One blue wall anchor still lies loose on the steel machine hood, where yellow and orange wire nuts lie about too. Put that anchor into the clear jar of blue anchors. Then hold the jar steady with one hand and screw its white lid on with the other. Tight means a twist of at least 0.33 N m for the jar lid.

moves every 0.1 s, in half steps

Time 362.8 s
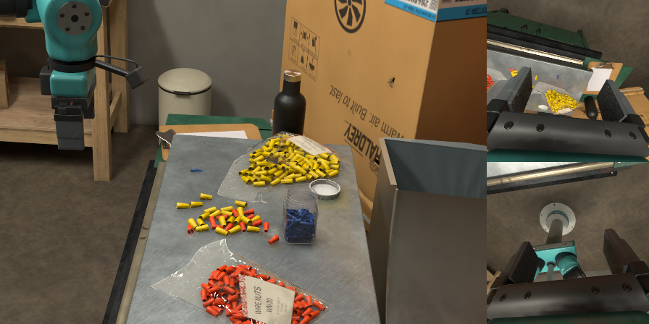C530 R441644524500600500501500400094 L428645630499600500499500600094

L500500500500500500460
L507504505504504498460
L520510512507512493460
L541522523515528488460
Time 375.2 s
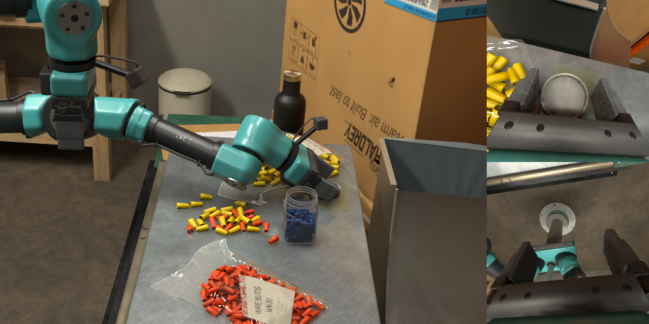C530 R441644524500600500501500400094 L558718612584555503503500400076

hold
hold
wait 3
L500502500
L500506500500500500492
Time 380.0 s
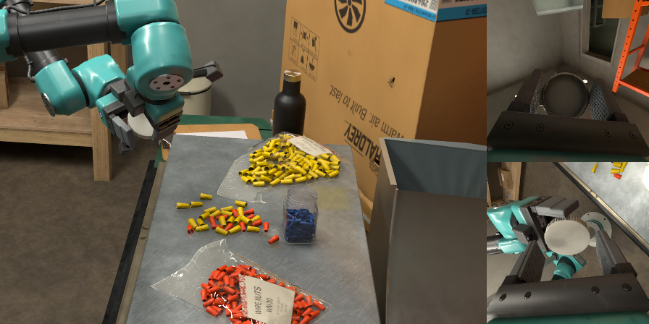C530 R466649550484577561557558442075 L468657553557507418580475554066

R490526521
R494518515
R497508506
R500504502
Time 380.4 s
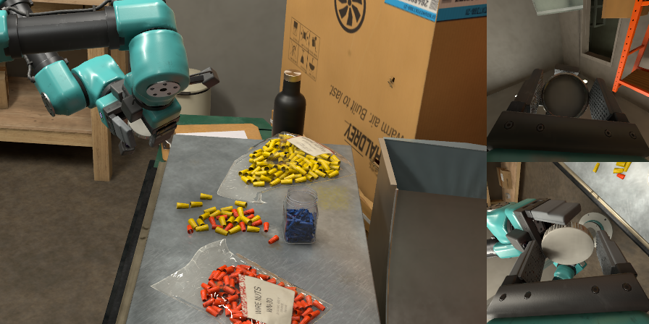C530 R465652553484577561557558442075 L468657553557507418580475554066

hold
R500500502500500500493
hold
R500500500500500500493
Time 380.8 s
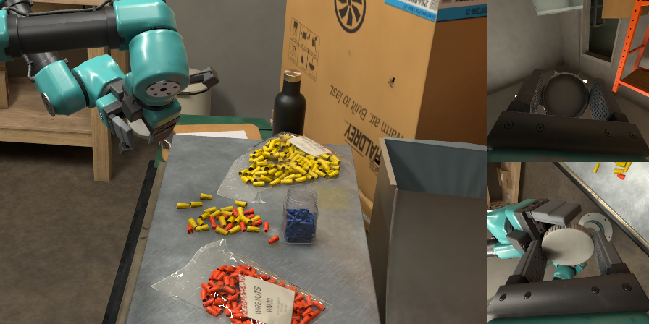C530 R465652553484577561557558442066 L468657553557507418580475554066

hold
R500500500500500500493
hold
hold
hold
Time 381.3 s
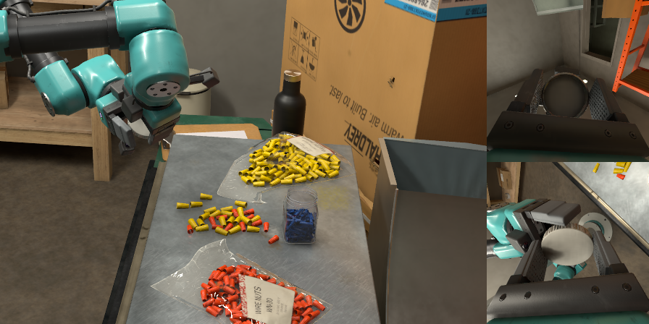C530 R465652553484577561557558442066 L468657553557507418580475554066

L500500500500500500520
hold
hold
hold
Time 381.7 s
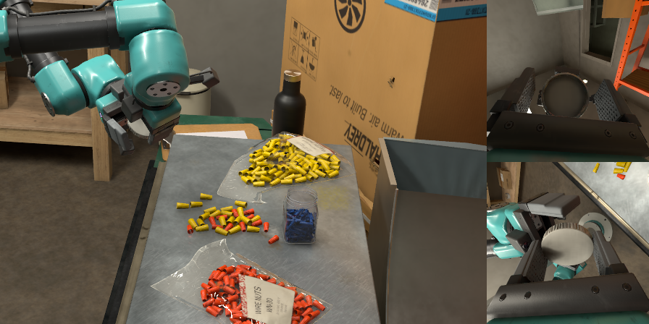C530 R465652553484577561557558442066 L468657553557507418580475554086

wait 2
R502496498 L497502506
R503492492 L490506517
R504488485500496496500 L492510531495496507503
R506488479499488490500 L501510542486492514500
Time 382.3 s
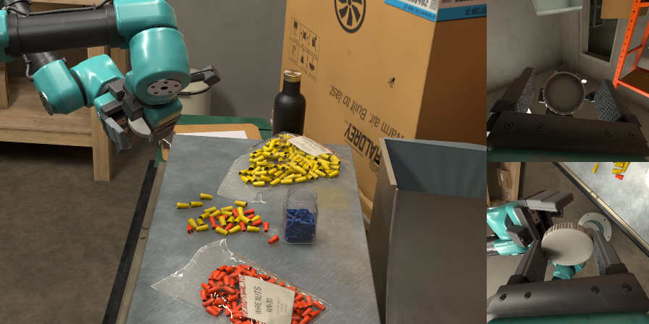C530 R466651551484578561558557443066 L467658557558506419580477555086

R509492473496478482500 L521510544473484525500
R512498464495470474500 L551508540454476540500
R511506460494460466500 L575508533440470552500
R511516458491448461500 L590508527428466557500
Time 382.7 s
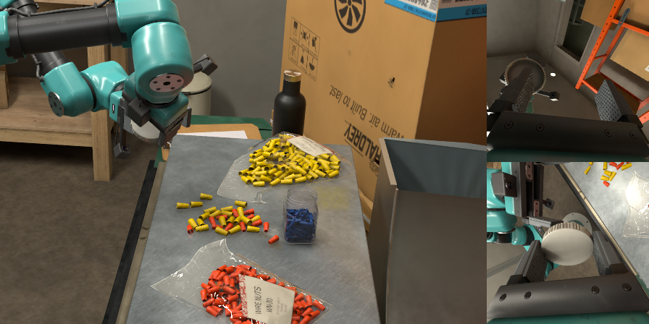C530 R468650544486582555579543456066 L476660565570500428571518568089

R511520460489442459500 L591512521422466556500
R513522460489438459500 L587518518418468554500
R512520462487434461500 L579524519413470551500
R512520462488434463500 L571530518413470547500
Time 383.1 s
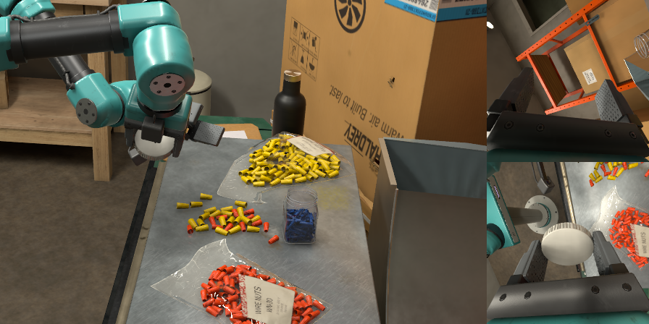C530 R471654535489590542599513497066 L495664570586494449535579550089

R512518462486434465500 L566536516411470545500
R509516461486432469500 L560540513410472541500
R509514461485430474500 L552546510408472535500
R509514461485430476500 L547550506405472534500
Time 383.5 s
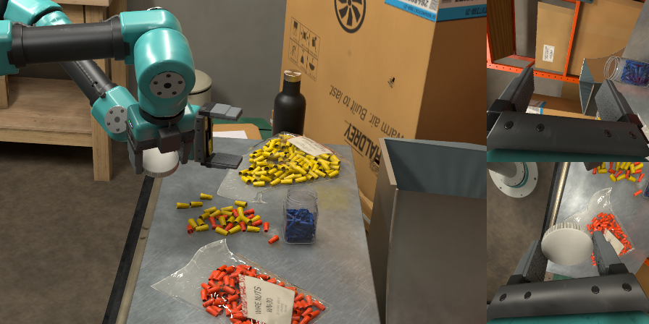C530 R473658527493596528588493546066 L508673573596496474501599490089

R509512461483430478500 L541554503405472530500
R509510461483428480500 L536558500405472528500
R510508463484428484500 L531562492404472526500
R510506465482430488500 L525562489404470522500
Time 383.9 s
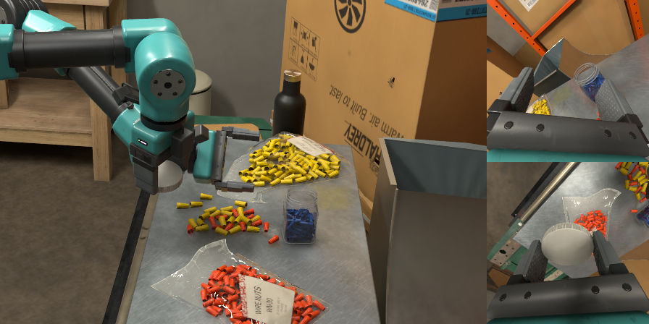C530 R475660518497599513551490585066 L516685573600506495492566426089

R508506469483436490500 L520562485408470519500
R507504475487448493500 L514558482419474514500
R506502481491462495500 L510546485435478510500
R505502487494474497500 L507530487457484507500
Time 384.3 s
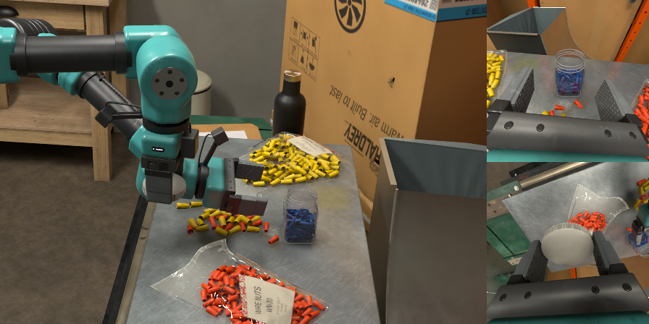C530 R477661512499600502513498599066 L519697569598518508506510401089

R501500492496486498500 L503516494476492505500
hold
L500500500498500500500
R500500502500500500500
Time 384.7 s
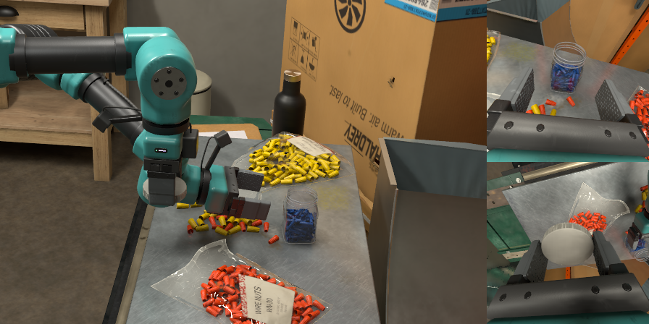C530 R477661511500600500507500600066 L520699569597521510510500401089

hold
hold
L506506501
L516512502
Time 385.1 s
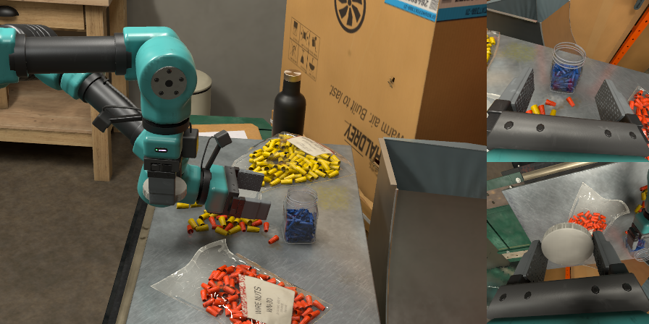C530 R477661512500600500507500600066 L520700569597521510510500400089

L531522502
L540526501500502500492
L547532504
L549526506
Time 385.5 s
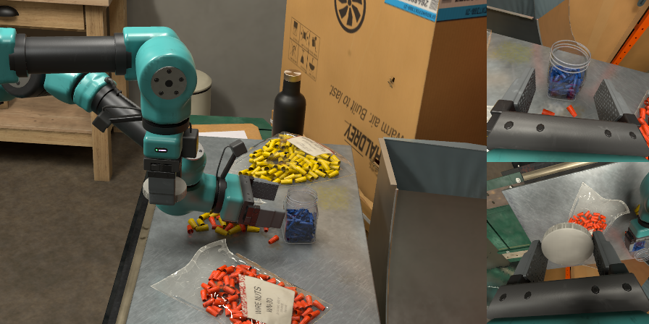C530 R477661512500600500507500600066 L528705569597521509509500400081

L545520503500500500495
L537512504
L525506503
L514502502
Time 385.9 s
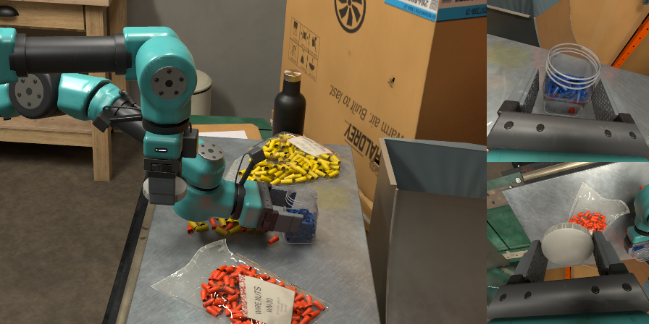C530 R477661512500600500507500600066 L536708570597521509509500400076

L506500499
hold
hold
hold
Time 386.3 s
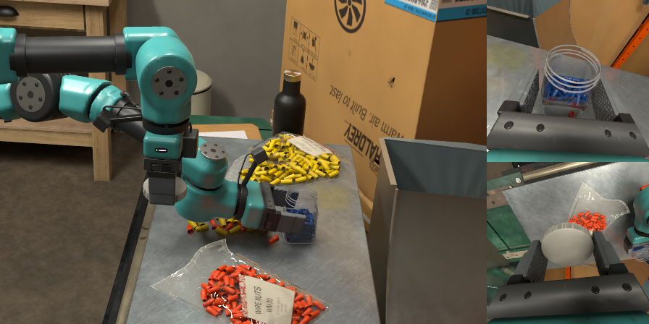C530 R477661512500600500507500600066 L537708570597521509509500400076

R500500500500500500490 L500500500500502500478
hold
L500500502500500500500
L500500500
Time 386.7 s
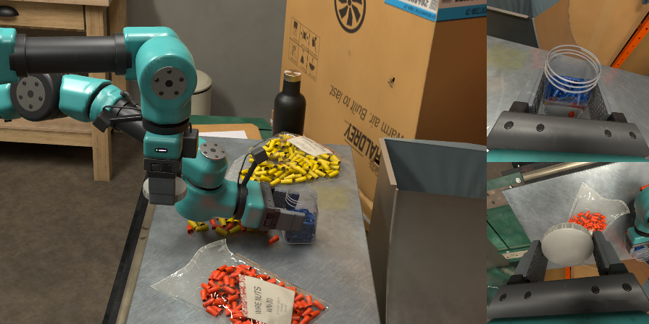C530 R477661512500600500507500600066 L537708570597521508508500400063

hold
hold
R500500502 L500496500
R500500504500498500500 L500488500
R505502509 L498474498500502500500
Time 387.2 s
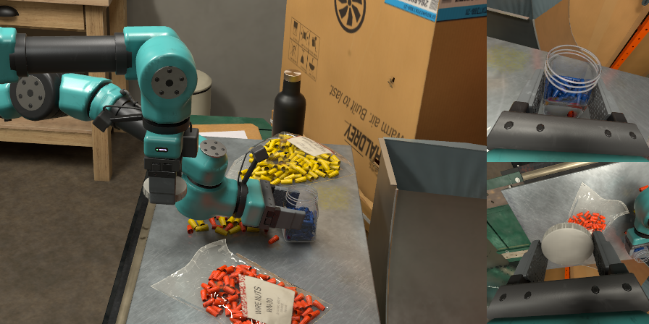C530 R477661512500600500506500600066 L537707570597521508508500400062

R508504517500498500500 L495464493502506502500
R511504525500498500500 L492460483502516502500
R514506529500496500500 L490468469502530504500
R516508536500494500500 L483476458505544505500
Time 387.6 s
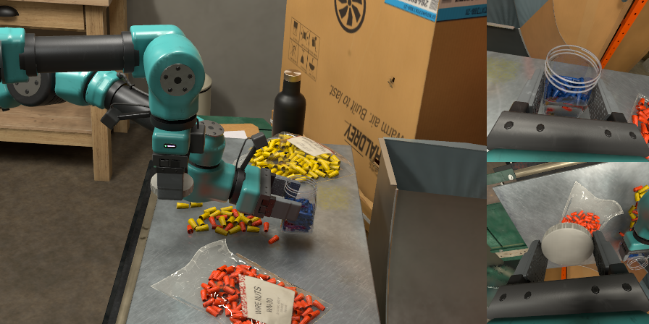C530 R480663518500600500503500600066 L535699565597523493492502400062

R517508544500494500500 L474486449505554505500
R517508542500496500500 L468492451504554503500
R512506529500498500500 L472498467502540502500
R509504521500498500500 L475498475500530502500
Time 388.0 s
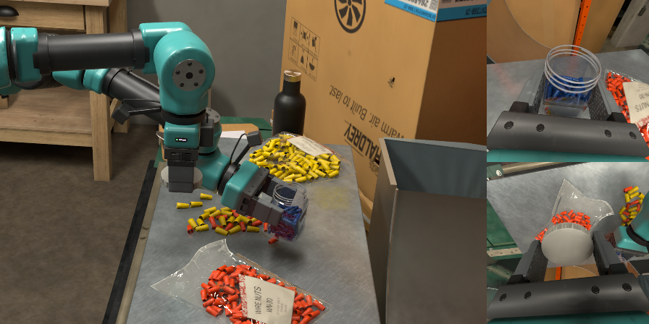C530 R483664526500600500501500600066 L529697556589526461459503409062

R506504519500496500500 L477500479500524502500
R506504519 L478498481500524500500
R509504521500498500500 L469498478500528500500
R512508533500496500500 L446502466500544500500
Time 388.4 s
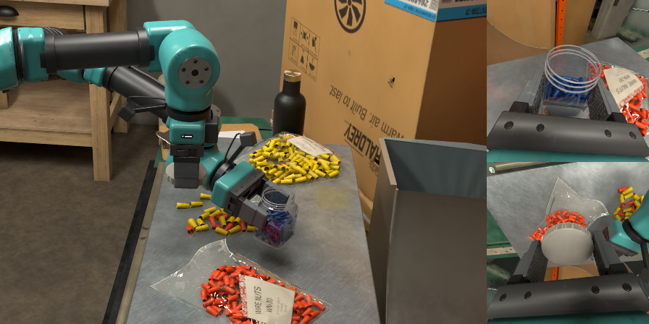C530 R484665530500600500498500600066 L522697551579526444441503419062

R513510543500494500500 L420504457498558500500
R513510543 L407506461496562502500
R511510539500496500500 L399504466494560501500
R508506529 L407500477494554501500
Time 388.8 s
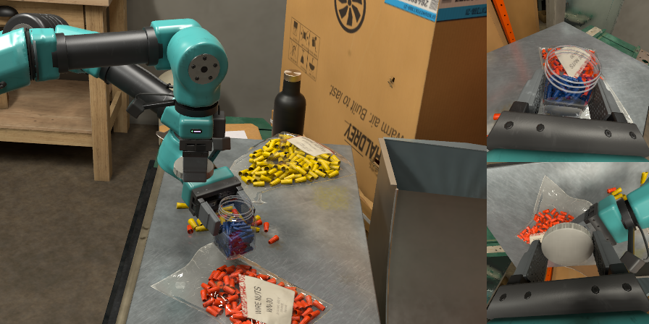C530 R487667539500600500495500600066 L503698543548524415413501451062

R507504523500496498500 L418500486494546501500
R504504516 L441498493494532501500
R503502510 L463498496496518500500
L484500498498508500500
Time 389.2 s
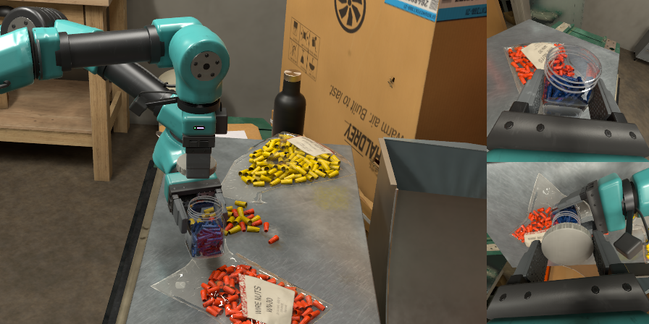C530 R488668542500600500493500600066 L491697541530521407405500470062

hold
hold
R502508498
R508518497
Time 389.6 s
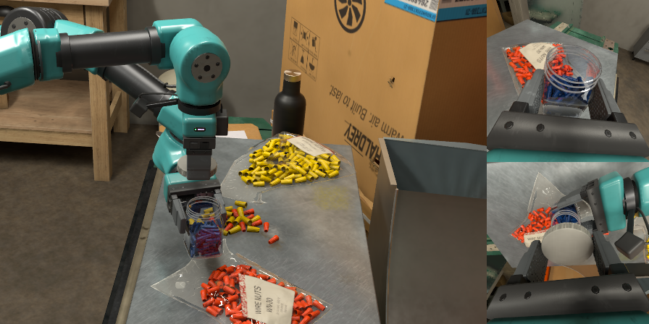C530 R488669542500600500493500600066 L491697541529521407405500470062

R514530496
R516540496
R513546494
R512546497
